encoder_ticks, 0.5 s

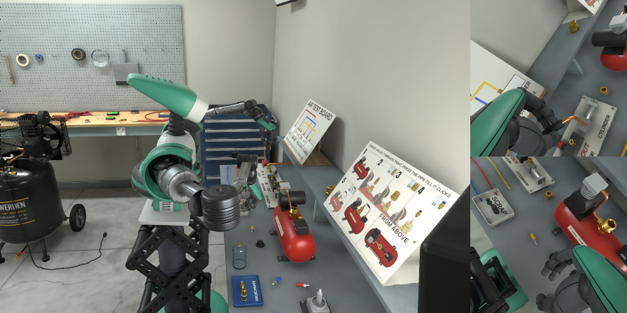R joints 104 63 -97 141 -87 73 -122, 267 -96 200, -50 0 -87, 79 41 -45, 28, tips 15 25 124, 24 68 125, 6 68 125, -10 40 66, -21 39 59. L joints 85 91 -64 113 101 -68 -7, 443 351 302, 1 0 -100, -87 50 -1, 8, tips 15 -35 124, 23 -58 125, 6 -58 125, -10 -43 56, -22 -42 51. Torso joints 298. Base. Camera 184 -1119 818, 6 93 -37, 100 -6 0
3230,2761,950,3652,1057,2878,657,28,15,25,124,24,68,125,6,68,125,-10,40,66,-21,39,59,3012,3079,1318,3333,3195,1276,1966,8,15,-35,124,23,-58,125,6,-58,125,-10,-43,56,-22,-42,51,298,0,0,2048

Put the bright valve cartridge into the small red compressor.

3172,3024,919,3655,1029,2931,475,28,15,25,124,24,68,125,6,68,125,-10,40,66,-21,39,59,3012,3079,1318,3333,3194,1275,1966,0,17,-48,120,23,-51,123,5,-52,123,-10,-43,56,-22,-42,51,298,0,0,2048
